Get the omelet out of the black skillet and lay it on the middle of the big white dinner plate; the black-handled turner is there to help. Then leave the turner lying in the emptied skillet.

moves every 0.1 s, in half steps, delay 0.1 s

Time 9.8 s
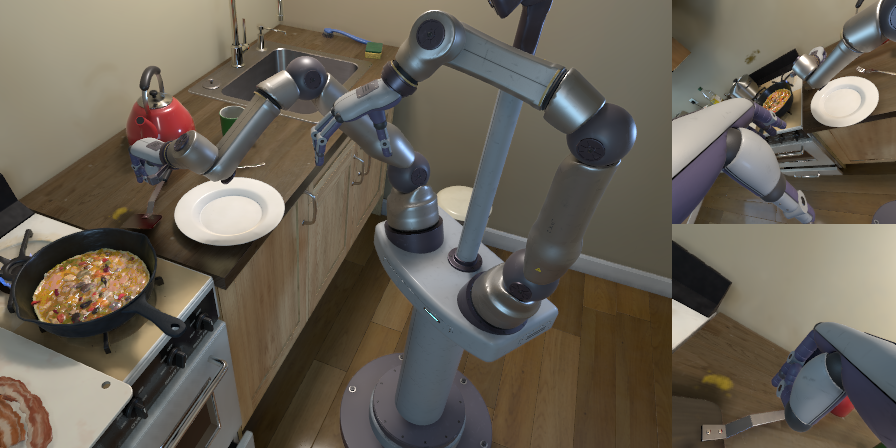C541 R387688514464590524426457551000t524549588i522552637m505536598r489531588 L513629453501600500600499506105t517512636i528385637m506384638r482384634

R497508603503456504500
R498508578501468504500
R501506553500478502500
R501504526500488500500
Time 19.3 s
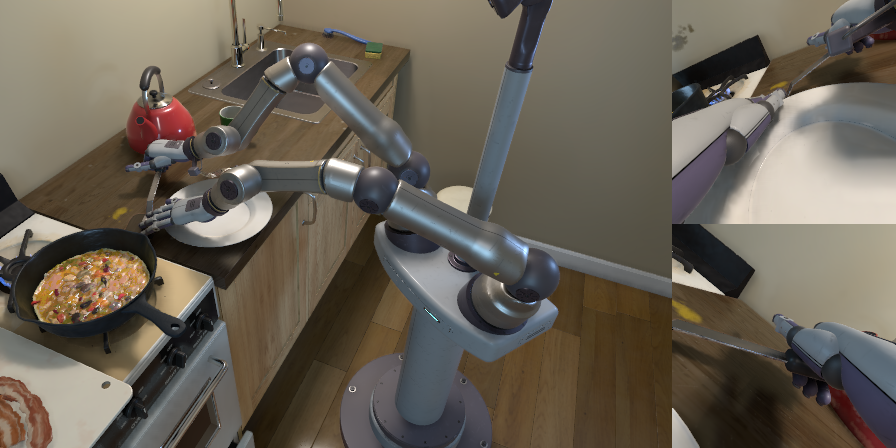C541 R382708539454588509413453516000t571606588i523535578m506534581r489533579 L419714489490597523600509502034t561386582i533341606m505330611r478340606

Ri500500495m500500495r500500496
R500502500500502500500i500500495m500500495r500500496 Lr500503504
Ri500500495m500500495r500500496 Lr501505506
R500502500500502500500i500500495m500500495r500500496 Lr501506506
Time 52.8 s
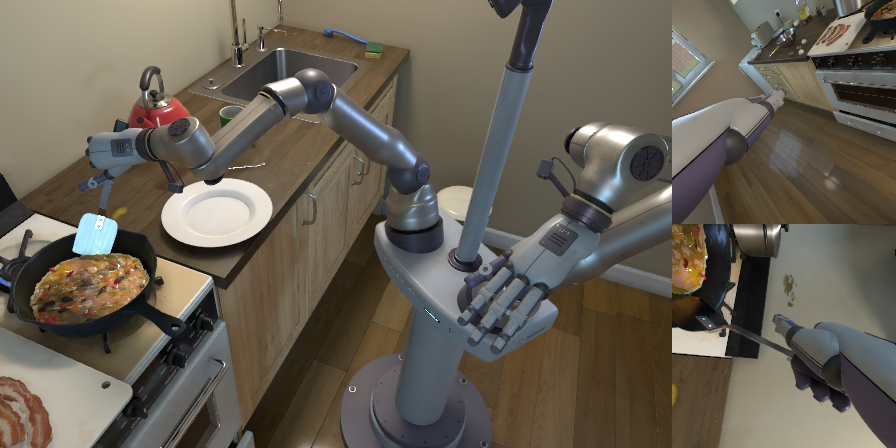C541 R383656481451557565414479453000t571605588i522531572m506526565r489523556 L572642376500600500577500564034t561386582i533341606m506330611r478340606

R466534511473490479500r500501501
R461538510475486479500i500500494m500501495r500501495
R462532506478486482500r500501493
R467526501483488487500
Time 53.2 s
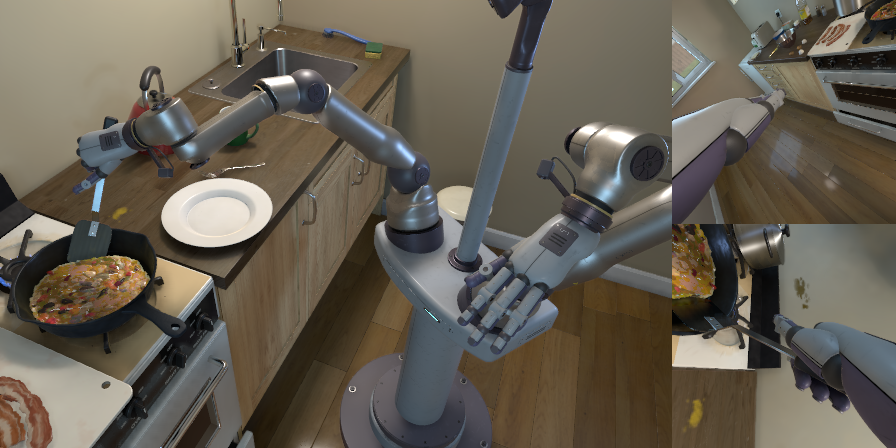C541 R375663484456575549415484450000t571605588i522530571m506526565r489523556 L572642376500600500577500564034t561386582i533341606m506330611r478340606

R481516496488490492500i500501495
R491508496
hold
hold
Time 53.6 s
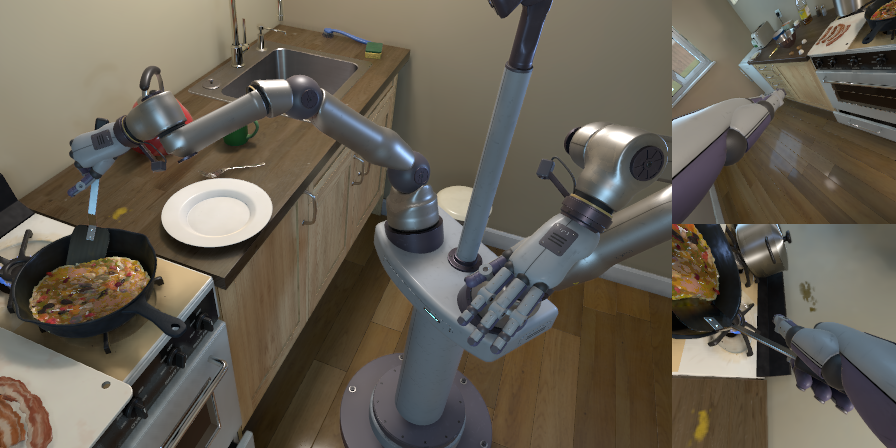C541 R373666483457579544417484447000t571605588i522530571m506526564r489523554 L572642376500600500577500564034t561386582i533341606m506330611r478340606

hold
R503496493504500501500
R506488491509502502500
R510478488515502505500
R512470487520502508500
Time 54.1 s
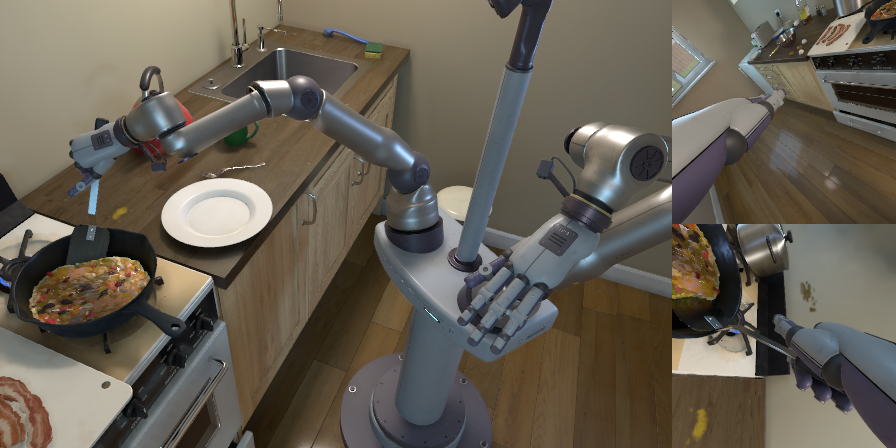C541 R373665483457577547416485447000t571605588i522530571m505526564r489523554 L572642375500600500577500564034t561386582i533341606m505330611r478340606

R510470488522498506500
R507472486521496502500
R509474482520498500500
R514476481520500500500
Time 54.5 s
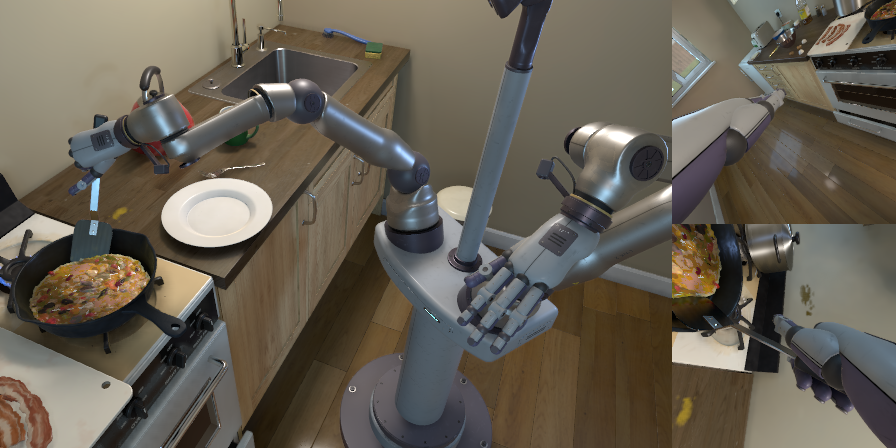C541 R375658481454567558417491444000t571605588i522530571m505526564r489523554 L572642375500600500577500564034t561386582i533341606m506330611r478340606

R518480480518502498500
R521482483514506497500
R522490485509508496500
R519494492507508494500
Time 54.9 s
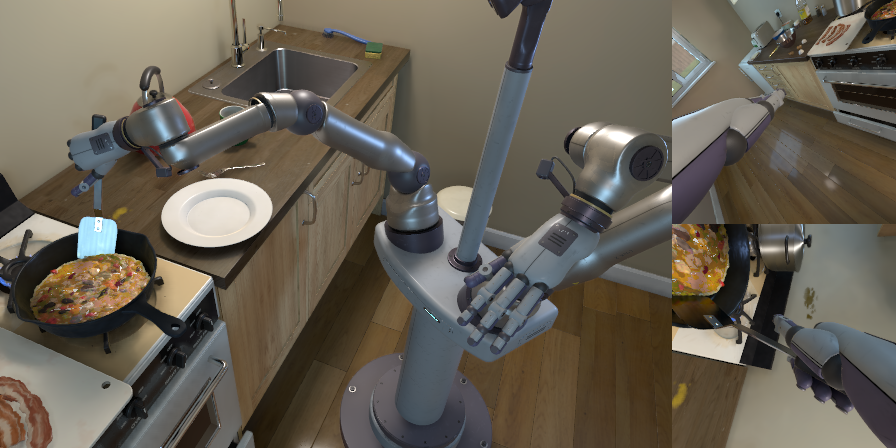C541 R379653477456558568416500446000t571605588i522530571m505526564r489523554 L572642375500600500577500564034t561386582i533341606m505330611r478340606

R515498495503506495500
R510500498499504496500
R506498499
R502500498
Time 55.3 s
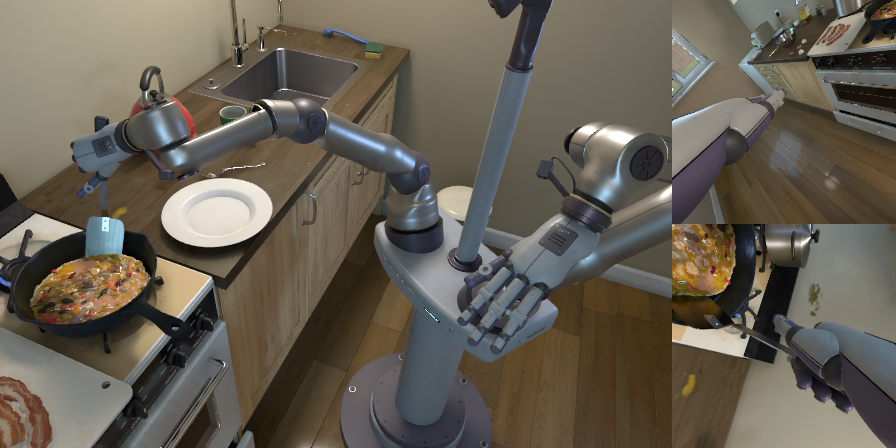C541 R382653477460557572414504449000t571605588i522530571m505526564r489523554 L572642376500600500577500564034t561386582i533341606m506330611r478340606

hold
hold
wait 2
R502500500
R502502502
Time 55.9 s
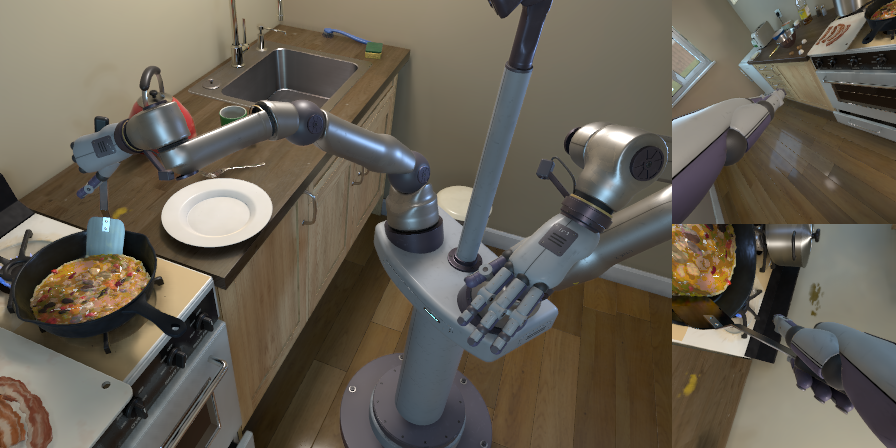C541 R382653476461557572414504449000t571605588i522530571m505526564r489523554 L572642375500600500577500564034t561386582i533341606m506330611r478340606

hold
hold
hold
R496504503493500497500
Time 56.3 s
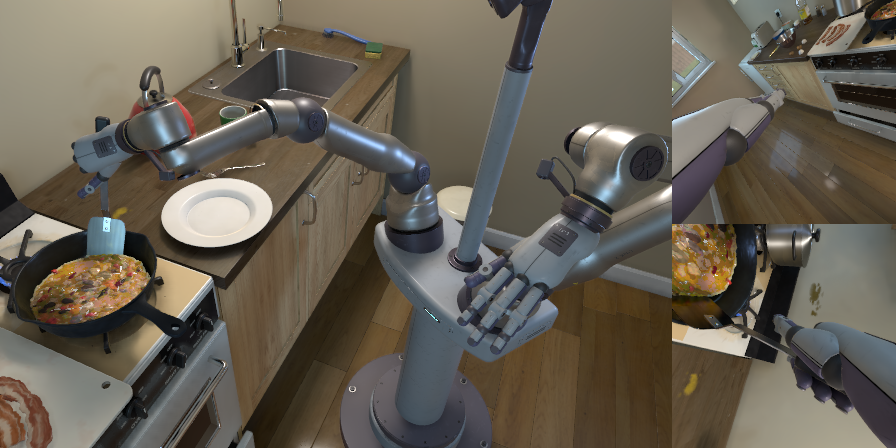C541 R382653477460558572414504449000t571605588i522530571m505526564r489523554 L572642375500600500577500564034t561386582i533341606m506330611r478340606

R493508506491500494500
R488516511486500491500
R486522513480498490500
R483526518475498489500
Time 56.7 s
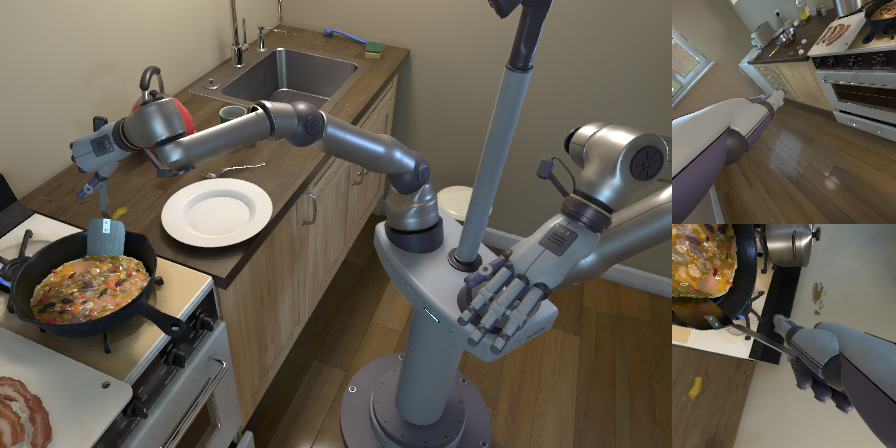C541 R380656478463564567414504449000t571605588i522530571m506526564r489523554 L572642375500600500577500564034t561386582i533341606m506330611r478340606

R483530516475498489500
R482534514475498489500
R482536514473496489500
R484538511472494492500
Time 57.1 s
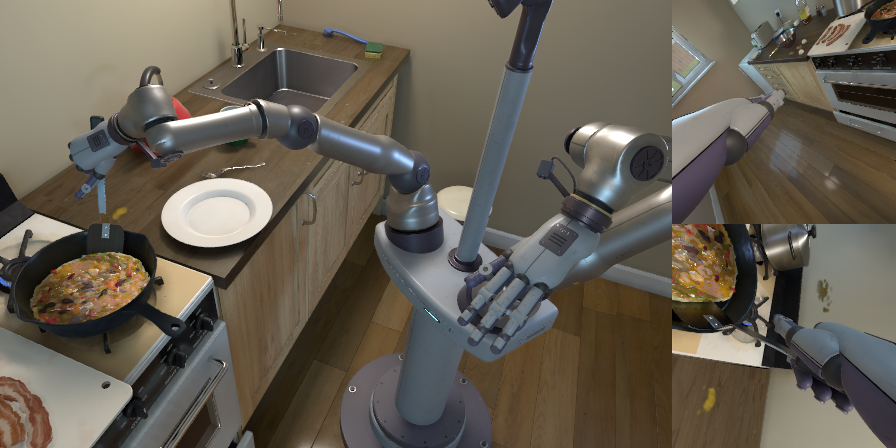C541 R377662481468577556415503447000t571605588i522530570m505526564r489523554 L572642376500600500577500564034t561386582i533341606m505330611r478340606

R484538511472494493500
R484540511472494493500
R486542511471496496500
R493540514471498498500
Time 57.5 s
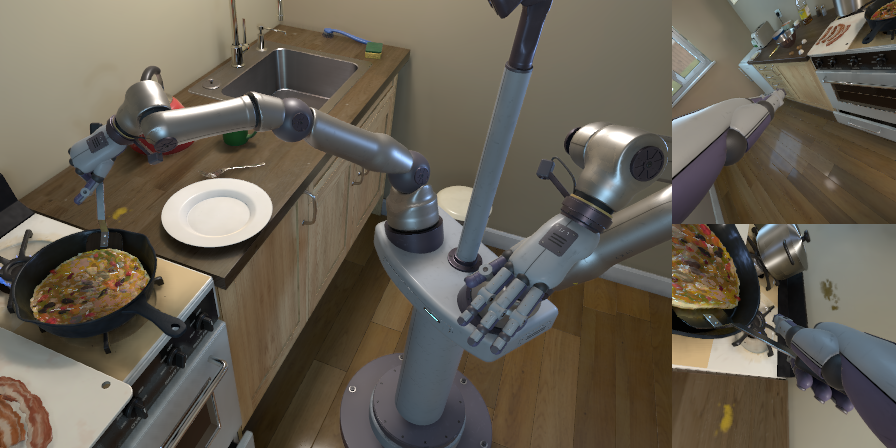C541 R374672483471588537418497443000t571605588i522530570m505526564r489523554 L572642375500600500577500564034t561386582i533341606m505330611r478340606

R497540513471498498500
R498530511477500497500
R501520506485500499500
R500510502492500500500
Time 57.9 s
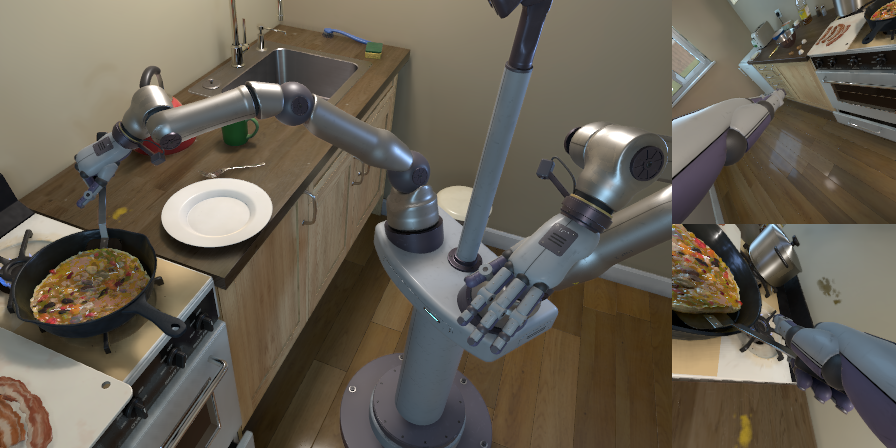C541 R373680485473594519418488444000t571605588i522530570m506526564r489523554 L572642376500600500577500564034t561386582i533341606m506330611r478340606

hold
hold
hold
R500504498496500499500
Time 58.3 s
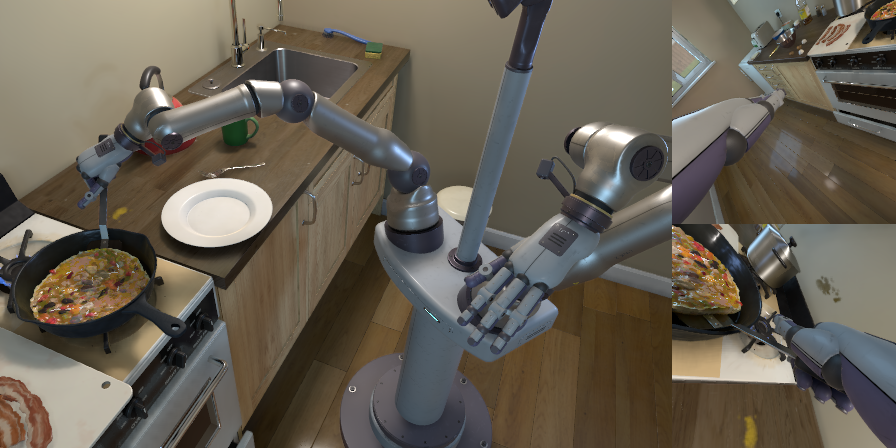C541 R373682485473595516418486444000t571605588i522530570m505526564r489523554 L572642376500600500577500564034t561386582i533341606m505330611r478340606

R499512496490500500500
R499522494482500500500
R500530490477500499500
R500532482475500499500
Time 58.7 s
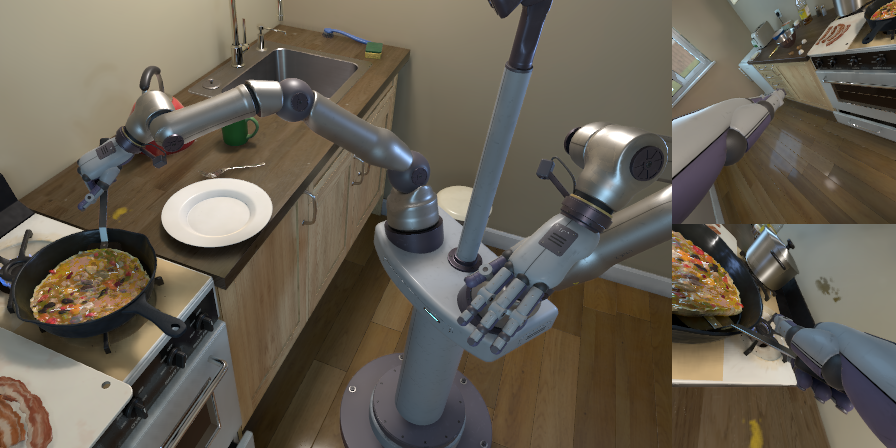C541 R373685484473596510418482445000t571605588i522530570m506526564r489523554 L572642375500600500577500564034t561386582i533341606m506330611r478340606

R503528475477500499500
R504522471481500498500
R503516467487500498500
R503508465492500500500
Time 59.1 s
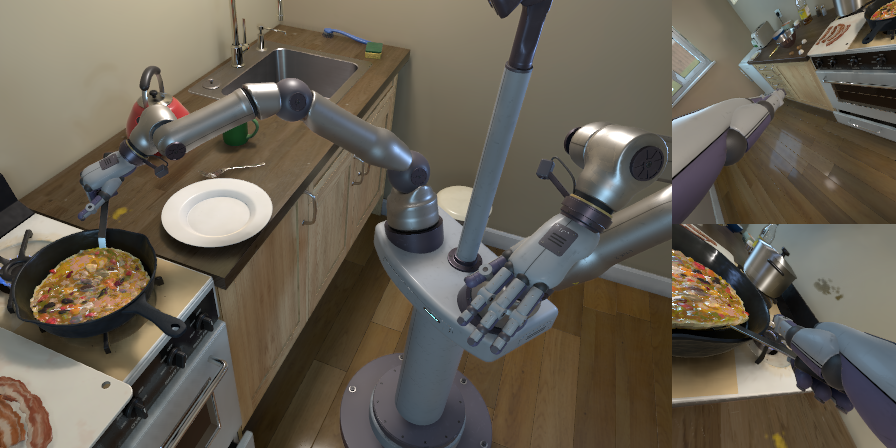C541 R373692477474596495418475448000t571605588i522530571m506526564r489523554 L572642375500600500577500564034t561386582i533341606m505330611r478340606

R505500464
R505494466498500498500
R505492464500500500500
R503490467500500500500
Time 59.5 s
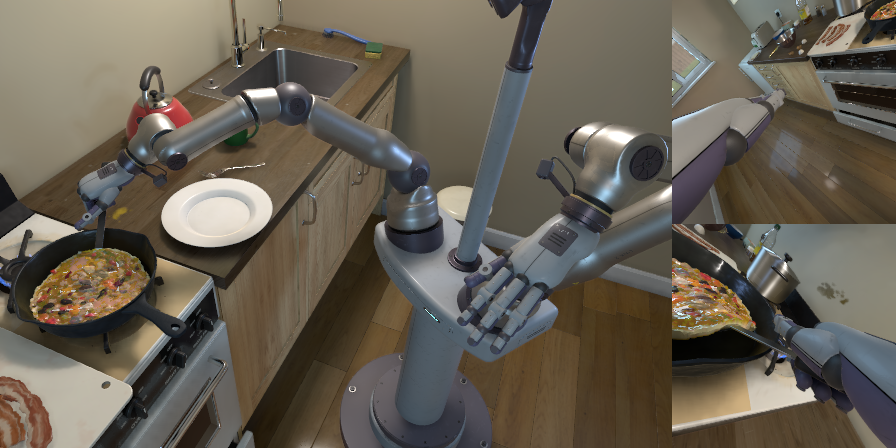C541 R374692471474596494418475448000t571605588i522530571m505526564r489523554 L572642376500600500577500564034t561386582i533341606m506330611r478340606

R505492473502500500500
R504492479
R503494485
hold
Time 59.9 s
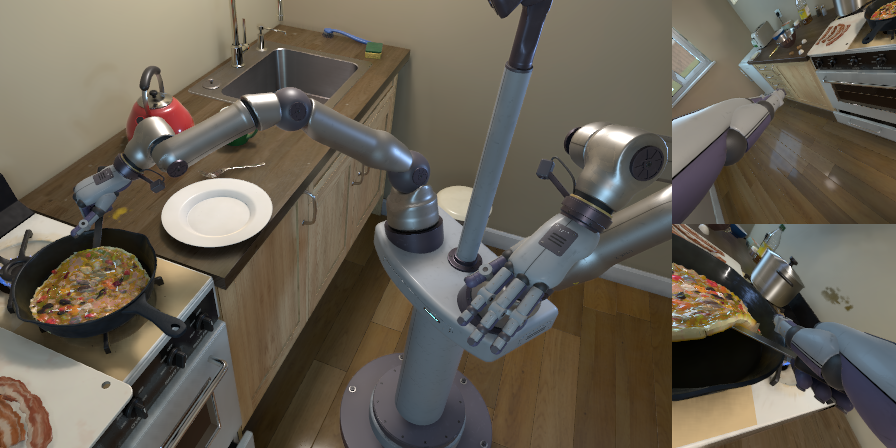C541 R374691466474596497418476448000t571605588i522530571m506526564r489523554 L572642375500600500577500564034t561386582i533341606m505330611r478340606

R501496496
hold
hold
hold
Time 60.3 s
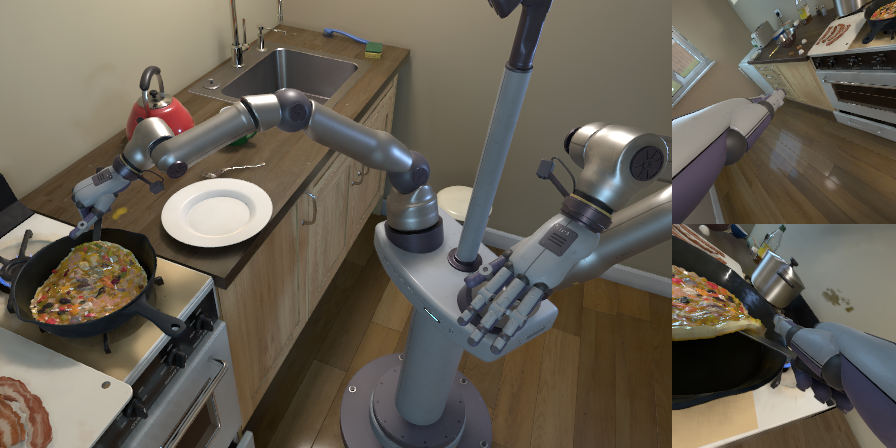C541 R374691465474596497418476448000t571605588i522530571m506526564r489523554 L572642375500600500577500564034t561386582i533341606m506330611r478340606

hold
hold
R500500502494502499500
R501502504491502498500
R500504508485500499500
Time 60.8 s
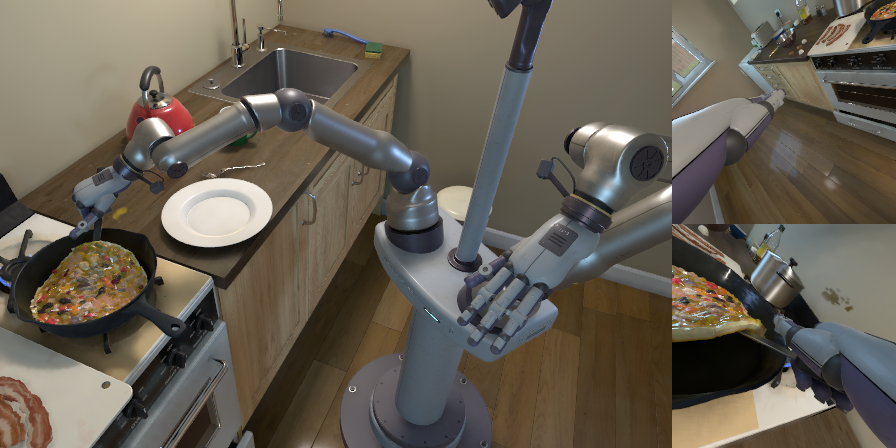C541 R374691465474596496418476448000t571605588i522530571m506526564r489523554 L572642376500600500577500564034t561386582i533341606m506330611r478340606

R498508511479500498500
R498514513475500497500
R502518508473500497500
R502518508471500498500
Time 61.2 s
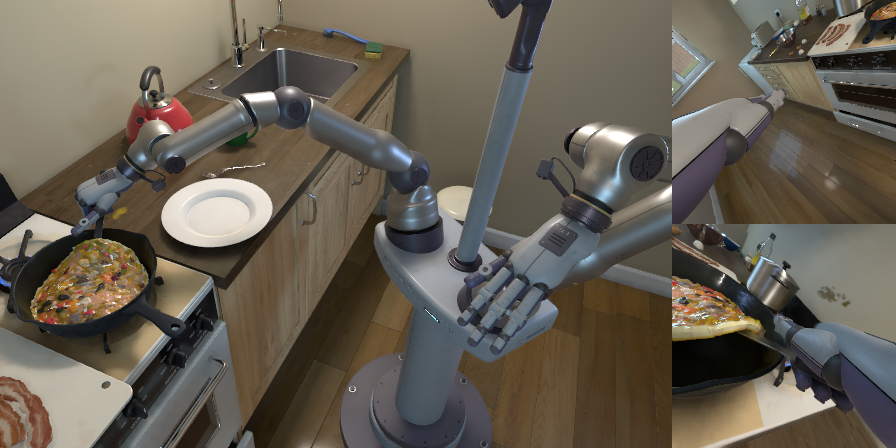C541 R374694467475595483418470451000t571605588i522530571m506526564r489523554 L572642375500600500577500564034t561386582i533341606m506330611r478340606

R503514505473500499500
R502510502473500499500t497501500
R502508500471500498500t495502499
R502506498471500496500t495502499
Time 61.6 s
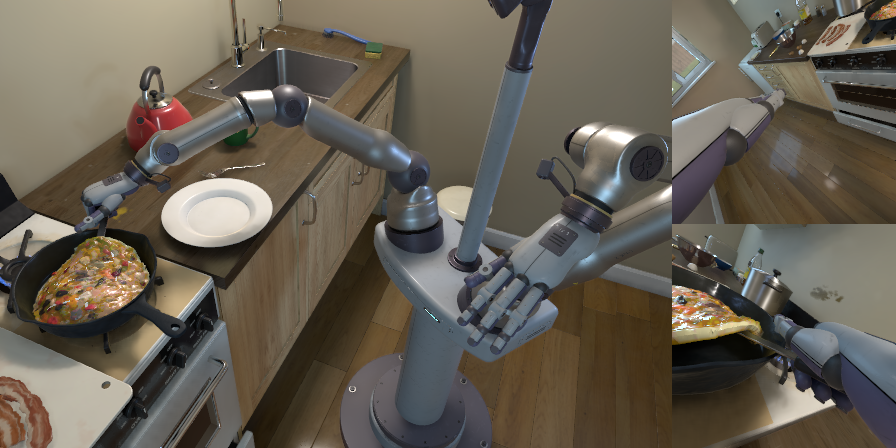C541 R374698467474590466418461457000t568606587i522530572m506526564r489523554 L572642375500600500577500564034t561386582i533341606m506330611r478340606

R502500498471500498500t494503499
R502496498473500497500t495502499
R500490500475500497500t495502499
R500484502479500496500
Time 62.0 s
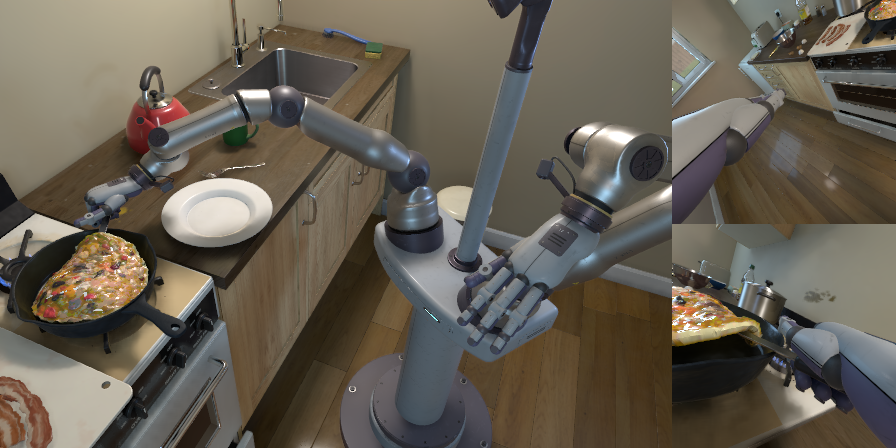C541 R374698466474585454418455463000t562609586i522530572m505526564r489523554 L572642375500600500577500564034t561386582i533341606m505330611r478340606

R500480508483500497500
R500482508t499500500
R499488506491500496500
R500494502
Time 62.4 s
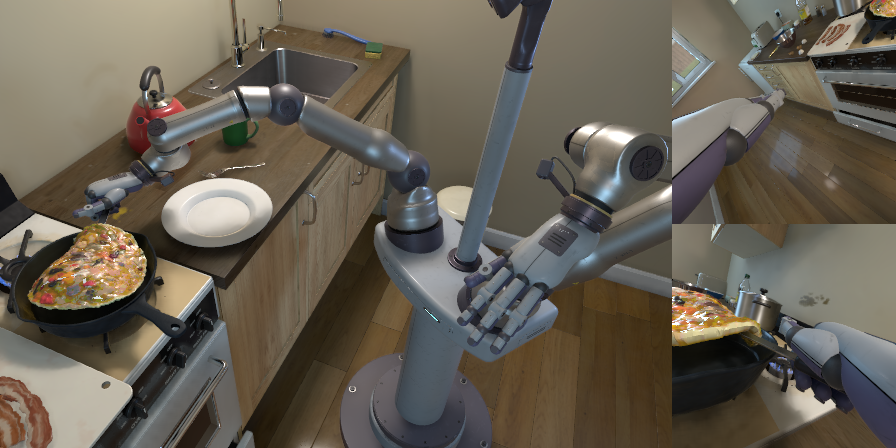C541 R374695467475582448418453466000t560610586i522530572m506526564r489523554 L572642375500600500577500564034t561386582i533341606m505330611r478340606

R500496502
R500496502493500497500
R500496500
hold
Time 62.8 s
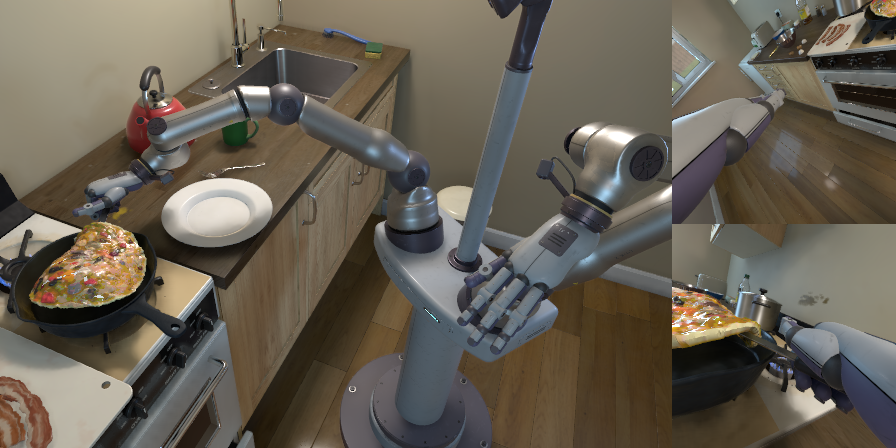C541 R374695467476582448418454467000t560610586i522530572m506526564r489523554 L572642375500600500577500564034t561386582i533341606m506330611r478340606

R500496500494500499500
R500496500
hold
R500496500493500497500
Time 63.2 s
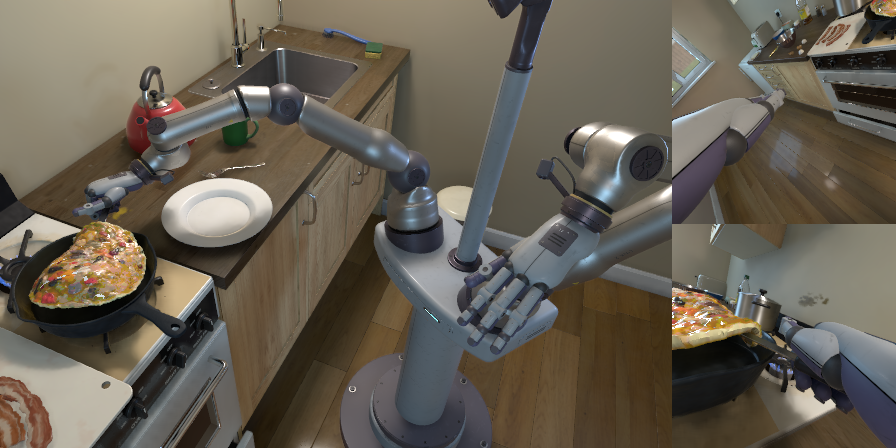C541 R374695467475581447418453467000t560610586i522530572m505526564r489523554 L572642375500600500577500564034t561386582i533341606m506330611r478340606

hold
hold
hold
hold
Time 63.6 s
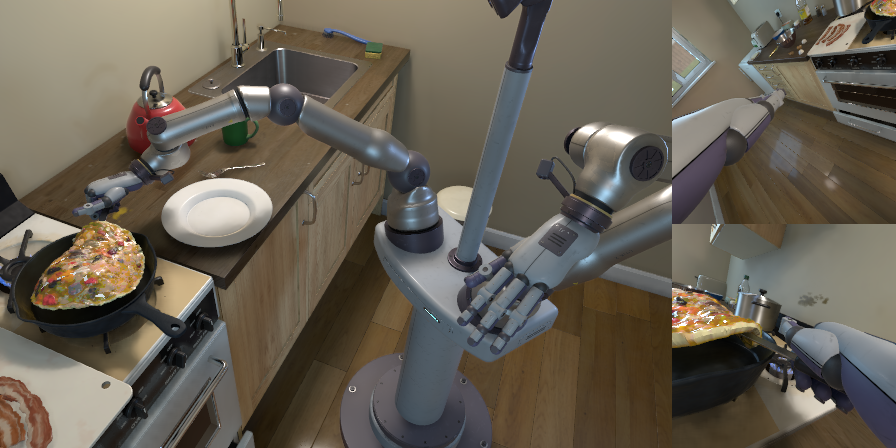C541 R374695467475581447418453467000t560610586i522530572m505526564r489523554 L572642375500600500577500564034t561386582i533341606m505330611r478340606

hold
hold
hold
hold
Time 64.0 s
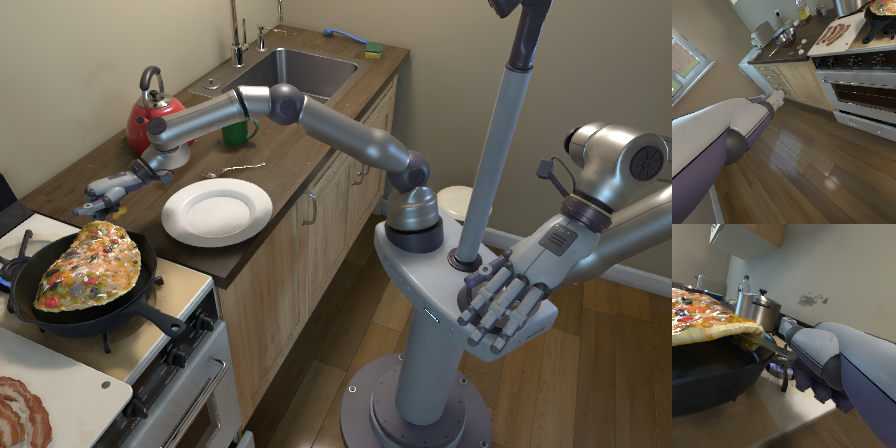C541 R374695467475581447418454467000t560610586i522530572m505526564r489523554 L572642375500600500577500564034t561386582i533341606m505330611r478340606

hold
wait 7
R500492500494500499500
R502486502492502502500
R503478505493502504500
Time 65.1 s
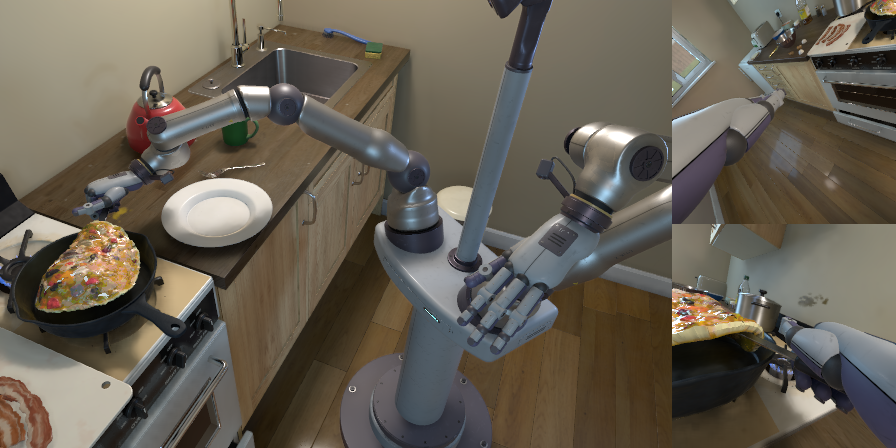C541 R374694467475581447418453467000t560610586i522530572m506526564r489523554 L572642375500600500577500564034t561386582i533341606m505330611r478340606

R504472507493502504500
R508466511491500504500
R513462516
R515460525492500502500
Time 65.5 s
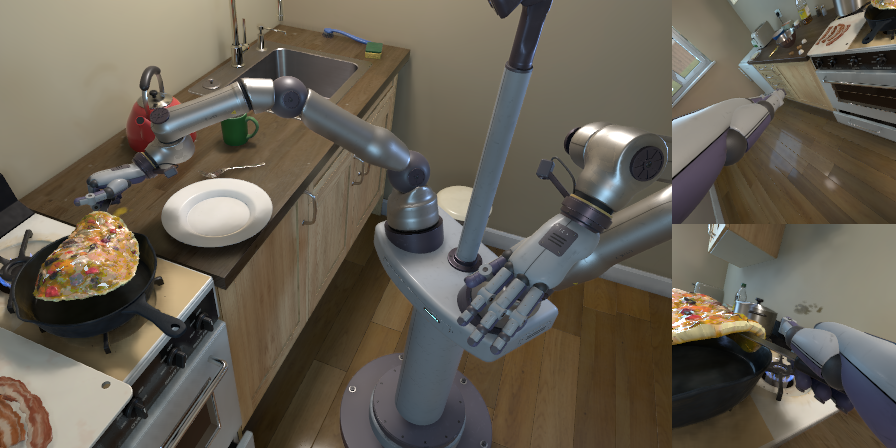C541 R376688469471579445420449469000t560610586i522529572m505526564r489523554 L572642376500600500577500564034t561386582i533341606m506330611r478340606

R521460532
R527464543494502499500
R533468550
R539472559
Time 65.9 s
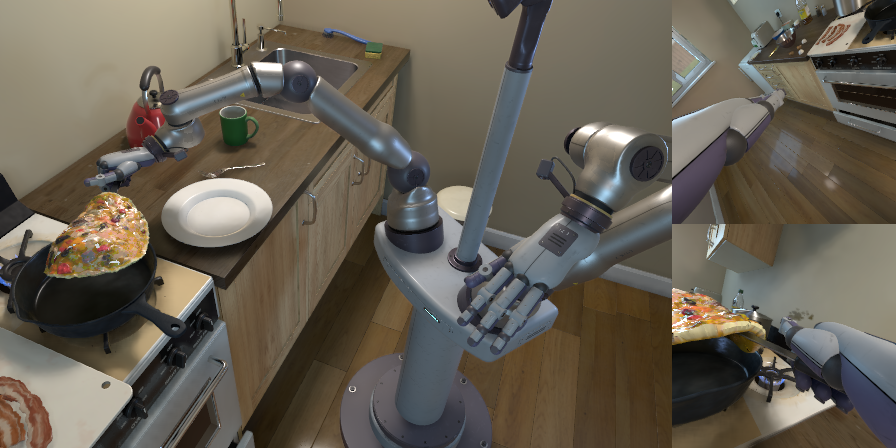C541 R381680478469578445420447470000t560610586i522529572m505526564r489523554 L572642375500600500577500564034t561386582i533341606m506330611r478340606

R544476566495498497500
R548482574
R551488577497498496500
R553492581
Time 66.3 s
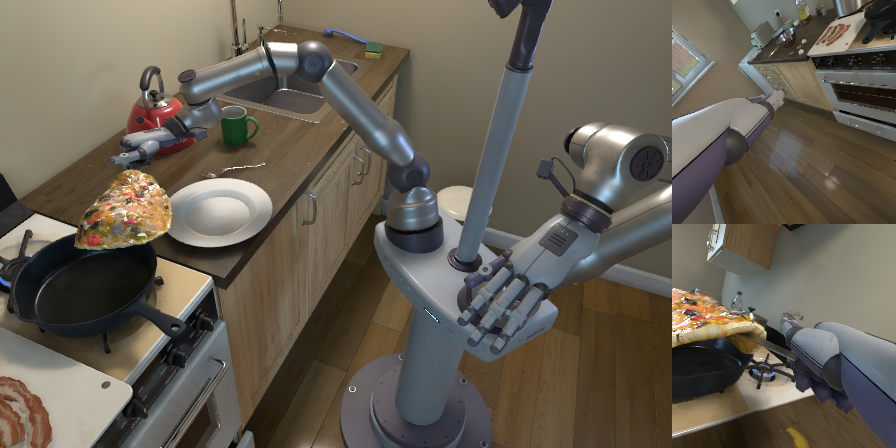C541 R391677494470578446420448469000t560610586i522529572m505526564r489523554 L572642376500600500577500564034t561386582i533341606m506330611r478340606

R554496583
R551502581497500496500
R553506581
R553510577497498495500
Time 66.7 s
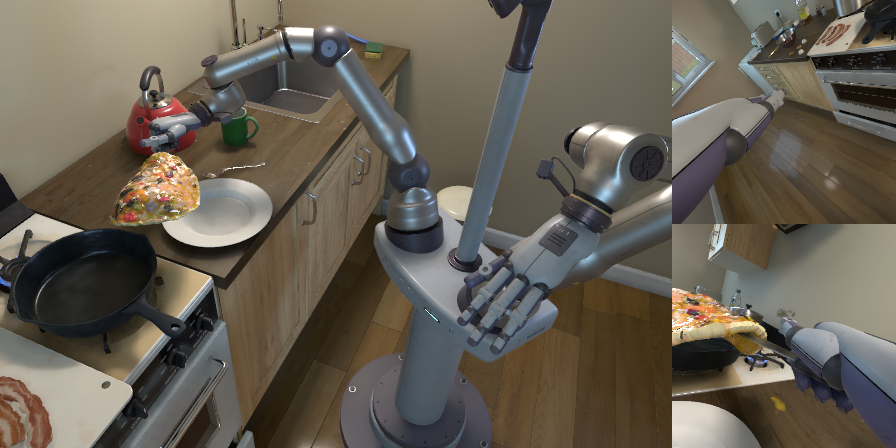C541 R403678512470579447420449469000t560610586i522529572m506526564r489523554 L572642375500600500577500564034t561386582i533341606m506330611r478340606

R548516574
R542524565
R537528560
R528532547
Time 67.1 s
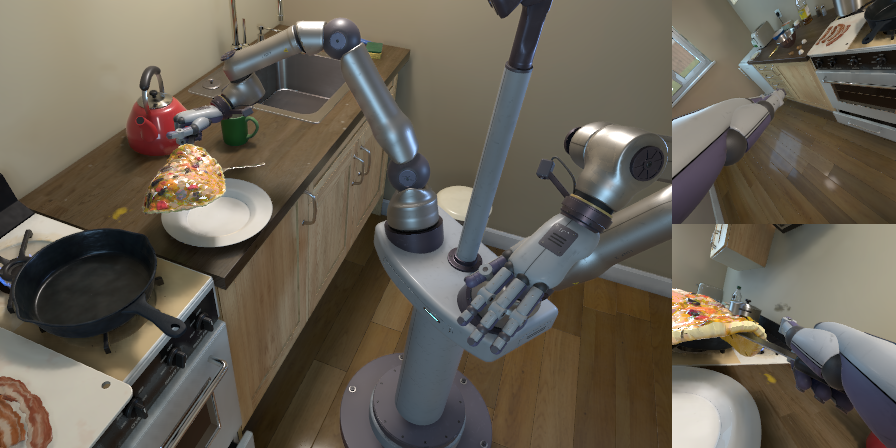C541 R412683527471580447420450468000t560610586i522529572m506526564r489523554 L572642375500600500577500564034t561386582i533341606m505330611r478340606

R521536541496500499500
R519540535
R519540531498500498500
R518536527499500496500
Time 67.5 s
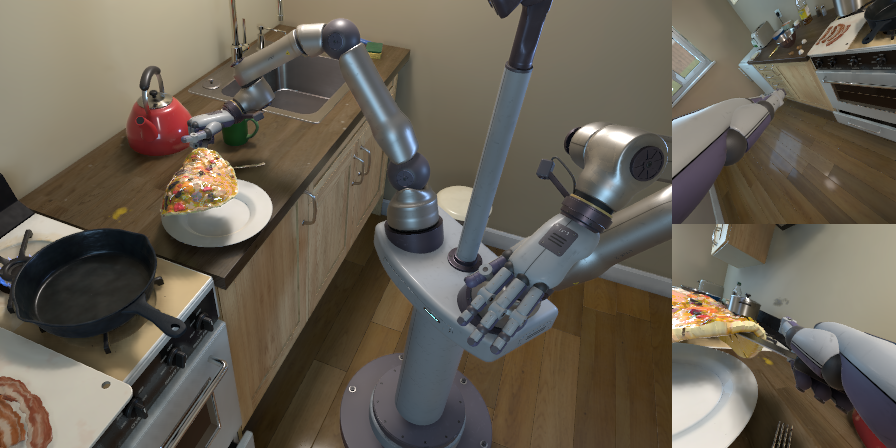C541 R417692535471580448420450467000t560610586i522529572m506526564r489523554 L572642375500600500577500564034t561386582i533341606m505330611r478340606

R519532525503498495500
R521526522507498494500
R522520518511500494500
R519512512515500493500
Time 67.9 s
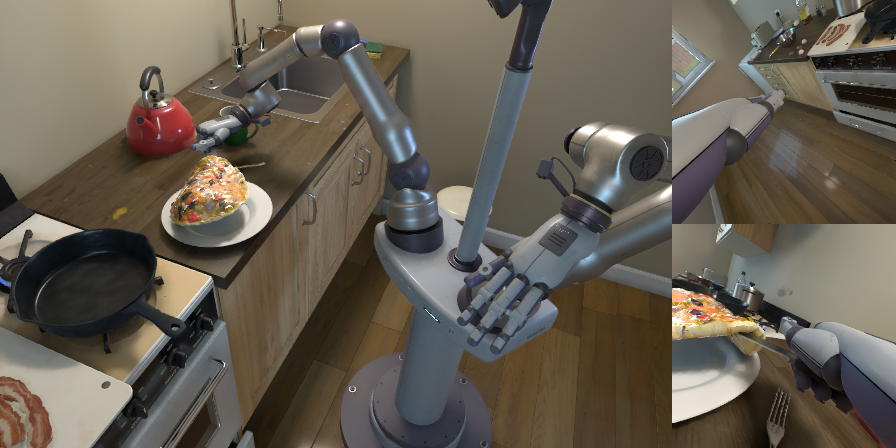C541 R421698540473585455419455463000t560610586i522529572m505526564r489523554 L572642375500600500577500564034t561386582i533341606m505330611r478340606

R516506509519500492500
R515500505521500494500
R513494503522500496500
R509490502520500498500
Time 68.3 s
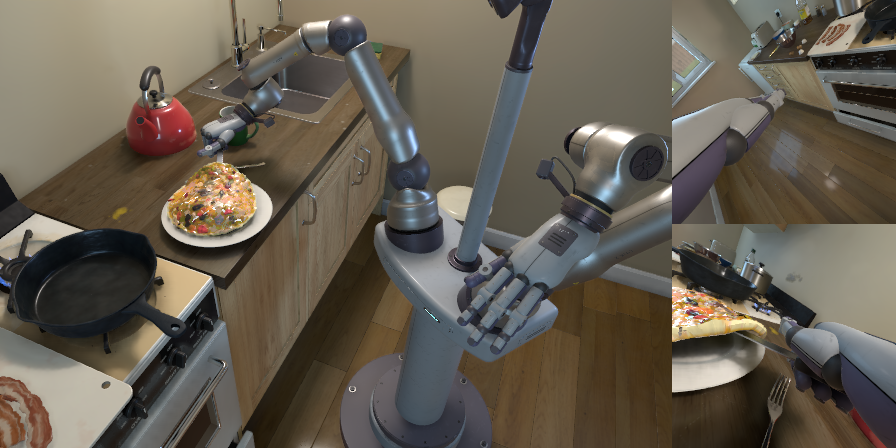C541 R424700542476592470418464456000t560610586i522529572m505526564r489523554 L572642375500600500577500564034t561386582i533341606m505330611r478340606

R506488499518500498500
R505492497514500499500
R504494497510500500500
R502496500504500501500
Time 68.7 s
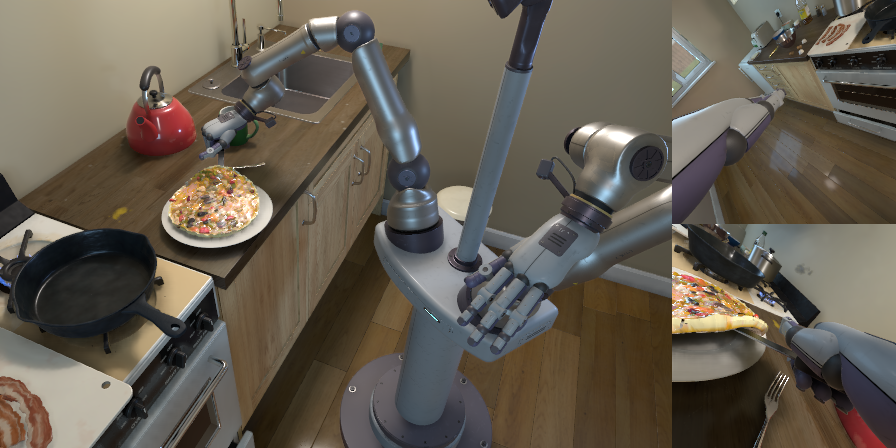C541 R425698542476596484418471451000t560610586i522530571m505526564r489523554 L572642375500600500577500564034t561386582i533341606m506330611r478340606

hold
Rt501500500
R500498500498500498500t502500500
Rt504499501
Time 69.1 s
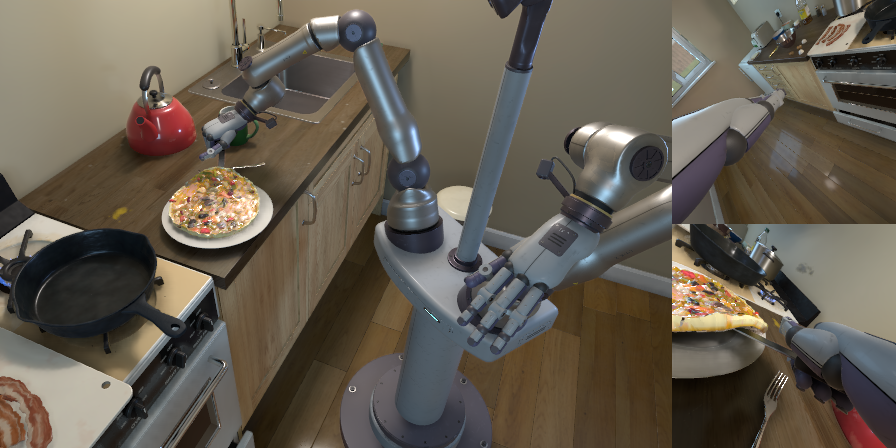C541 R425698542475596486418471450000t561610586i522530571m506526564r489523554 L572642375500600500577500564034t561386582i533341606m506330611r478340606

Rt505498501
R502496500
R504496497t503499501
R507496496498500500500
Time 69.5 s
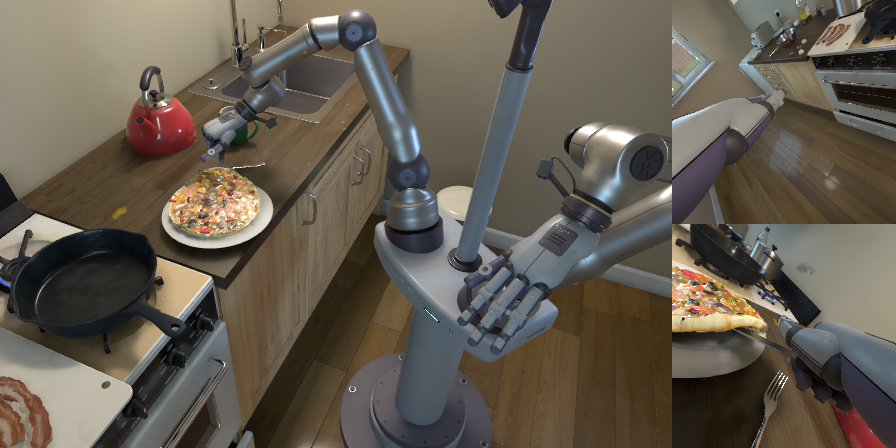C541 R425698542475596486418472450000t565608587i522530571m505526564r489523554 L572642375500600500577500564034t561386582i533341606m505330611r478340606

R513494493
R519494492498500498500t503498500
R518494496500498498500t504498500
R515490505
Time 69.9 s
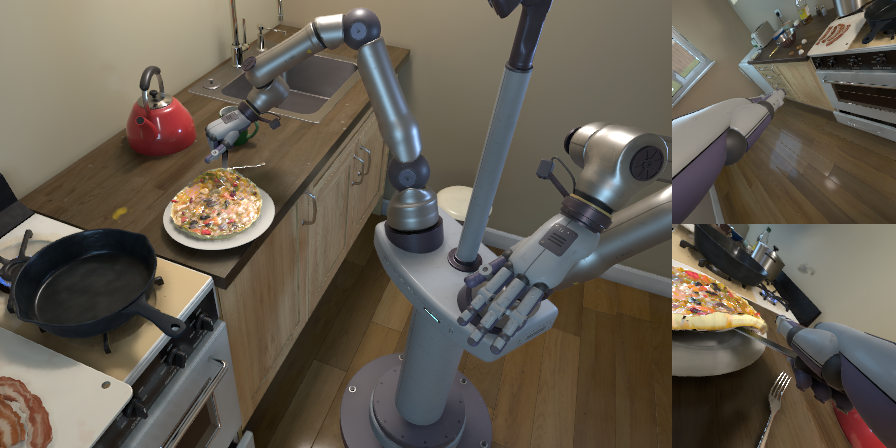C541 R429697541475596488418472450000t569606587i522530571m506526564r489523554 L572642375500600500577500564034t561386582i533341606m505330611r478340606

R512490518500498500500
R506492531502500500500
R504490538502500498500
R502488540502498498500
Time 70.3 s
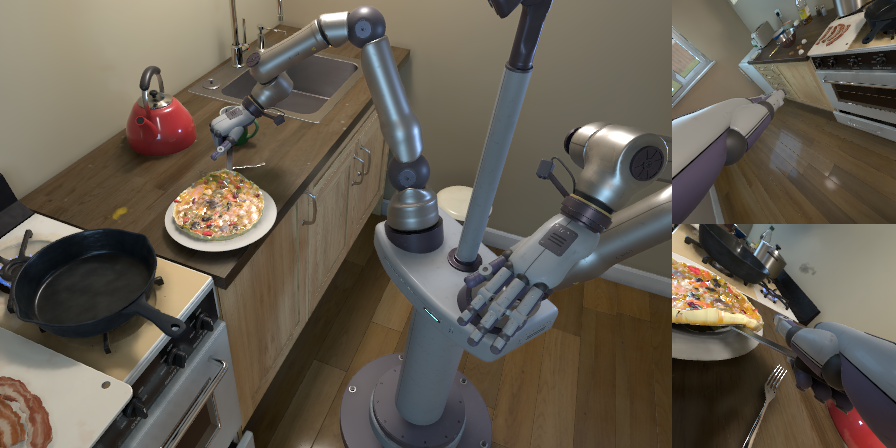C541 R430696546474596491418473449000t571606587i522530571m506526564r489523554 L572642375500600500577500564034t561386582i533341606m506330611r478340606

R499486543502498500500
R495484546502498502500
R492480551504498501500
R491478555506498499500
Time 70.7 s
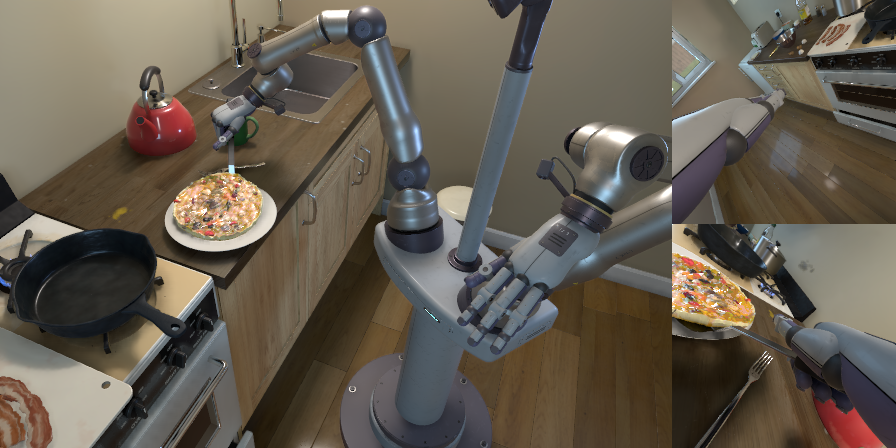C541 R430693556474596495420475446000t571606587i522530571m505526564r489523554 L572642375500600500577500564034t561386582i533341606m505330611r478340606

R489472555504498499500
R489468555504498501500
R487466558504498501500
R486466560502496500500
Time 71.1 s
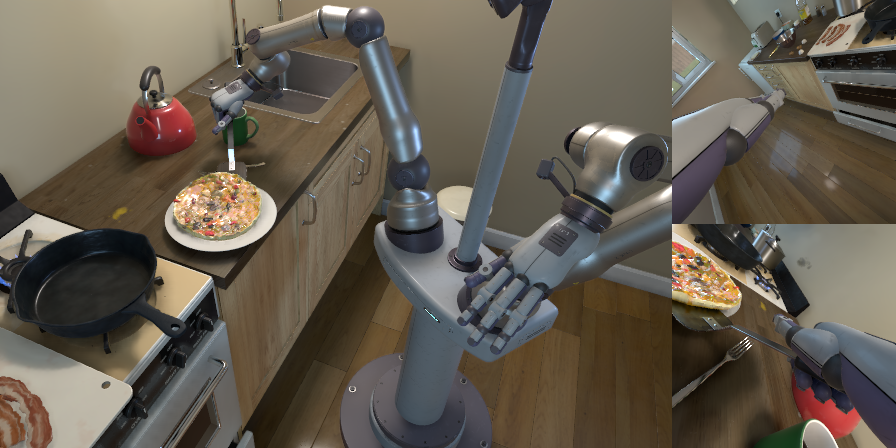C541 R427686570473596500421478443000t571606587i522530571m506526564r489523554 L572642375500600500577500564034t561386582i533341606m506330611r478340606

R483466557
R481462549498498498500
R479458525494498499500
R475456499492500500500
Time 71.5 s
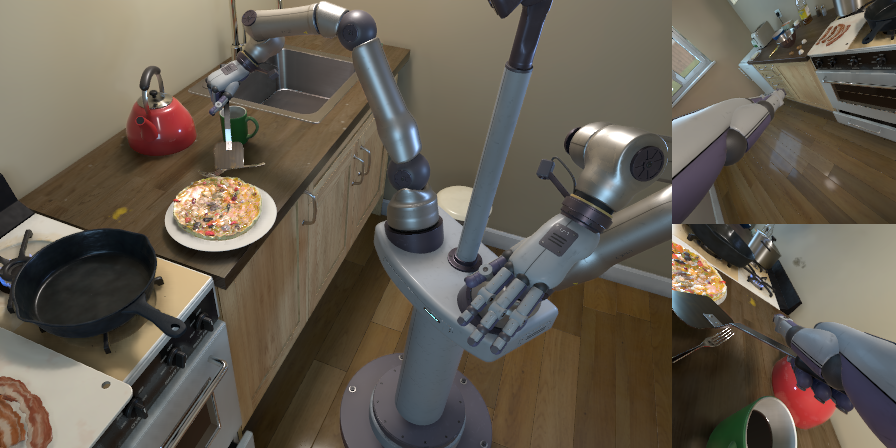C541 R423679580474597499422478441000t571606587i522530570m506526564r489523554 L572642376500600500577500564034t561386582i533341606m506330611r478340606

R468464466492502500500
R465472438494502499500
R463482418494504499500
R462486406
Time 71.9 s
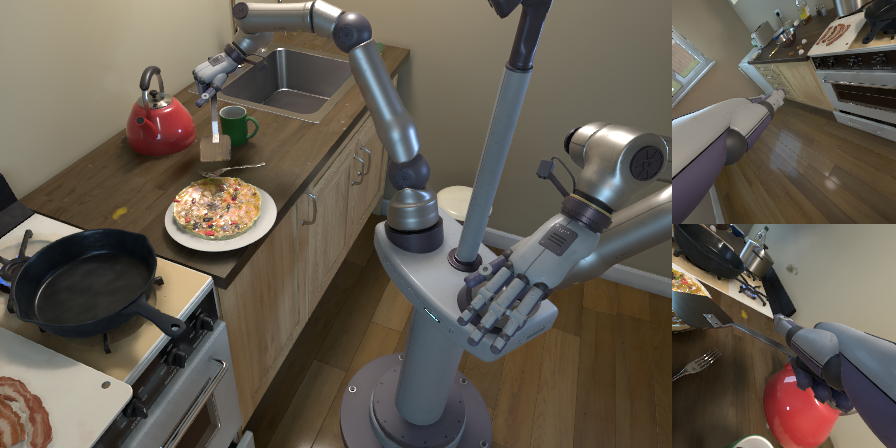C541 R415672568475597494421476444000t571606587i522530570m506526564r489523554 L572642375500600500577500564034t561386582i533341606m506330611r478340606

R463490401498504500500
R461490402496504501500
R460490406
R456492405498502500500
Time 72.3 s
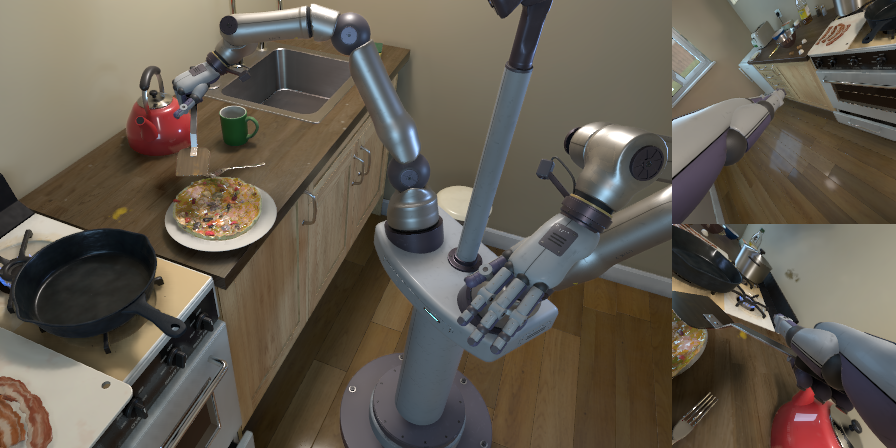C541 R407670547475597493419475446000t571606587i522530570m505526564r489523554 L572642375500600500577500564034t561386582i533341606m505330611r478340606

R450494406498504500500
R445498411498504500500
R440500414498504500500
R437502413
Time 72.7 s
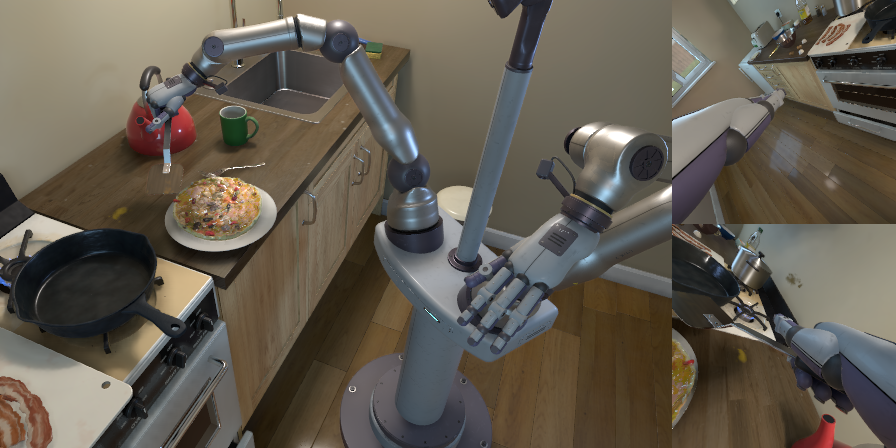C541 R397669529475597494418476448000t571606587i522530570m505526564r489523554 L572642376500600500577500564034t561386582i533341606m506330611r478340606

R438502417498504502500
R438502417
R442504418498502500500
R447506419498504500500
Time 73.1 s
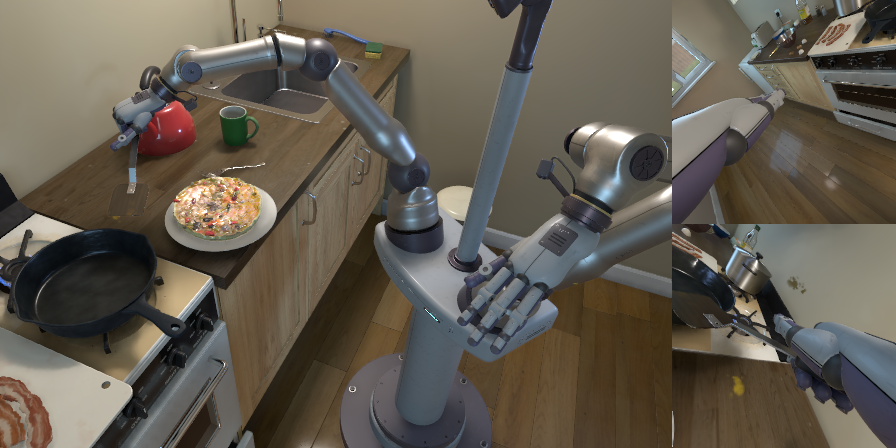C541 R382670509475597494417476450000t571606587i522530570m505526564r489523554 L572642375500600500577500564034t561386582i533341606m506330611r478340606

R456512417
R466520415
R477524417
R481528418
